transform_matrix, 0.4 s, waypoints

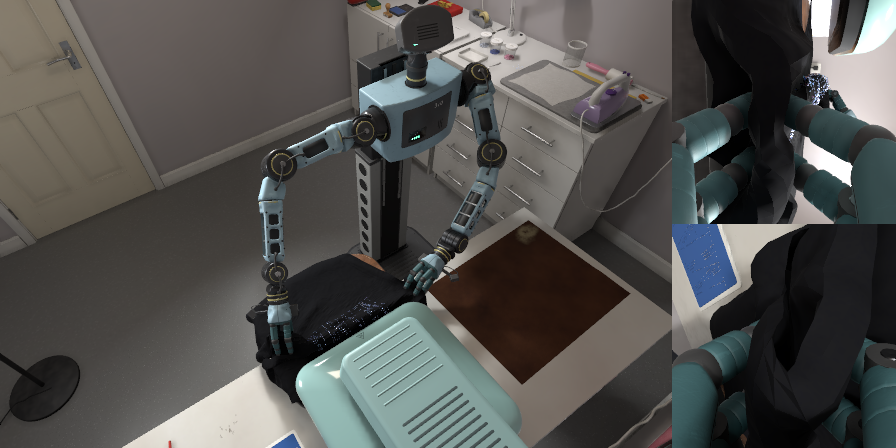R 397 -727 841, 65 -32 -69, -62 31 -72, 1, tips 18 -5 132, 19 12 132, -19 10 132, -19 -6 132. L 444 -302 836, 21 -96 -18, 4 -18 98, 0, tips 18 0 128, 19 -16 129, -19 -18 130, -19 0 128. Camera 995 -825 1991, -59 31 -74, 53 85 -7
right matrix: -0.443 -0.621 0.647 0.397 -0.897 0.307 -0.319 -0.727 0.000 -0.721 -0.693 0.841; gripper: 0.001; thumb: 0.018 -0.005 0.132; index: 0.019 0.012 0.132; middle: -0.019 0.010 0.132; ring: -0.019 -0.006 0.132
left matrix: 0.976 0.043 0.214 0.444 0.219 -0.178 -0.959 -0.302 -0.003 0.983 -0.183 0.836; gripper: 0.000; thumb: 0.018 0.000 0.128; index: 0.019 -0.016 0.129; middle: -0.019 -0.018 0.130; ring: -0.019 0.000 0.128

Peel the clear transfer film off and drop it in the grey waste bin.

right matrix: -0.442 -0.623 0.645 0.395 -0.897 0.308 -0.317 -0.727 -0.001 -0.719 -0.695 0.837; gripper: 0.000; thumb: 0.018 0.021 0.115; index: 0.019 -0.025 0.108; middle: -0.019 -0.027 0.107; ring: -0.019 0.029 0.106
left matrix: 0.976 0.044 0.215 0.441 0.219 -0.179 -0.959 -0.303 -0.004 0.983 -0.184 0.836; thumb: 0.018 -0.015 0.118; index: 0.019 0.012 0.114; middle: -0.019 0.012 0.114; ring: -0.019 -0.025 0.110
